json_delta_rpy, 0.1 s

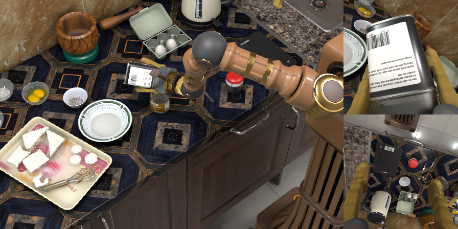R 363 42 428, 0 0 -100, 0 100 0, 100. L 589 446 157, 91 27 -33, 42 -59 69, 81. Camera -494 1120 1570, 50 -36 -79, -61 -79 -2

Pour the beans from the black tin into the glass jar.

{"left": {"position": {"x": 0.2, "y": 0.0, "z": 0.5}, "rotation": {"roll": 0.6, "pitch": -0.5, "yaw": 0.0}, "grip": 0.66}}
